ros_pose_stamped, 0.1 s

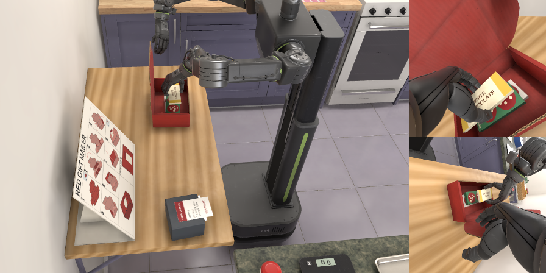R 538 -194 192, 47 -3 -88, -36 91 -22, 57, tips 12 4 104, 17 74 105, 4 74 105, -10 75 102, -23 76 91. L 480 4 107, 0 1 -100, -100 3 0, 46, tips 13 -8 104, 18 -67 106, 3 -67 105, -11 -65 102, -23 -74 92. Base. Camera 565 1305 1200, -12 -68 -72, -99 12 5
right_pose: {position: {x: 0.5380, y: -0.1939, z: 0.1919}, orientation: {x: -0.207, y: 0.948, z: -0.066, w: 0.234}}
right_gripper: {position: 0.0573}
right_thumb: {thumb_x: 0.0124, thumb_y: 0.0043, thumb_z: 0.1045}
right_index: {index_x: 0.0172, index_y: 0.0742, index_z: 0.1053}
right_middle: {middle_x: 0.0035, middle_y: 0.0741, middle_z: 0.1050}
right_ring: {ring_x: -0.0105, ring_y: 0.0748, ring_z: 0.1023}
right_little: {little_x: -0.0226, little_y: 0.0760, little_z: 0.0911}
left_pose: {position: {x: 0.4797, y: 0.0042, z: 0.1068}, orientation: {x: -0.697, y: 0.717, z: 0.004, w: 0.001}}
left_gripper: {position: 0.0459}
left_thumb: {thumb_x: 0.0131, thumb_y: -0.0083, thumb_z: 0.1044}
left_index: {index_x: 0.0175, index_y: -0.0667, index_z: 0.1057}
left_middle: {middle_x: 0.0034, middle_y: -0.0669, middle_z: 0.1055}
left_ring: {ring_x: -0.0106, ring_y: -0.0650, ring_z: 0.1021}
left_little: {little_x: -0.0229, little_y: -0.0743, little_z: 0.0919}
base: {forward: 0.0000, left: 0.0000, turn_left: 0.000}

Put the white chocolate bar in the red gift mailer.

right_pose: {position: {x: 0.5382, y: -0.1933, z: 0.1922}, orientation: {x: -0.207, y: 0.948, z: -0.066, w: 0.234}}
right_gripper: {position: 0.0570}
right_thumb: {thumb_x: 0.0126, thumb_y: 0.0048, thumb_z: 0.1045}
right_index: {index_x: 0.0171, index_y: 0.0738, index_z: 0.1050}
right_middle: {middle_x: 0.0035, middle_y: 0.0743, middle_z: 0.1050}
right_ring: {ring_x: -0.0104, ring_y: 0.0746, ring_z: 0.1024}
right_little: {little_x: -0.0226, little_y: 0.0762, little_z: 0.0910}
left_pose: {position: {x: 0.4830, y: -0.0098, z: 0.0617}, orientation: {x: -0.691, y: 0.723, z: 0.000, w: -0.001}}
left_gripper: {position: 0.0311}
left_thumb: {thumb_x: 0.0128, thumb_y: -0.0177, thumb_z: 0.1042}
left_index: {index_x: 0.0174, index_y: -0.0607, index_z: 0.1053}
left_middle: {middle_x: 0.0034, middle_y: -0.0629, middle_z: 0.1051}
left_ring: {ring_x: -0.0107, ring_y: -0.0646, ring_z: 0.1021}
left_little: {little_x: -0.0231, little_y: -0.0751, little_z: 0.0914}
base: {forward: 0.0000, left: -0.0001, turn_left: 0.000}
